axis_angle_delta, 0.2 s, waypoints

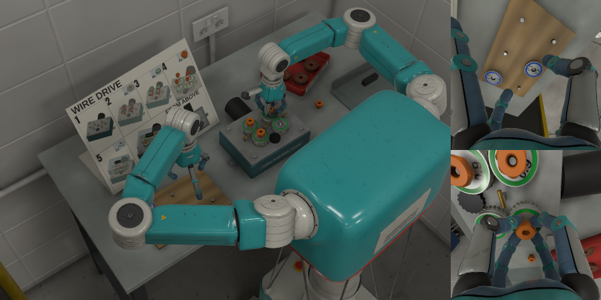R 409 -70 118, 0 0 -100, 52 -86 0, 20, tips 0 -16 123, 16 0 122, 0 17 123, -17 0 122. L 378 273 149, 1 0 -100, -33 -94 0, 60, tips 0 36 123, 90 0 114, 0 -37 123, -96 0 109. Base. Camera -376 769 1453, 46 -38 -80, -66 -75 -1

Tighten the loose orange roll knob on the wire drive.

right position: -0.1 0.0 0.1; rotation: 0.01 0.01 -1.00 29.5; gripper: 0.5; thumb: 0.0 2.2 -1.3; index: -2.9 0.0 -1.9; middle: 0.0 -3.2 -2.2; ring: 2.9 0.0 -1.9
left position: 0.0 -0.1 -0.1; rotation: 0.13 0.24 0.96 0.7; thumb: 0.0 0.0 -0.1; index: 0.4 0.0 -0.4; middle: 0.0 0.0 0.0; ring: 0.0 0.0 0.0
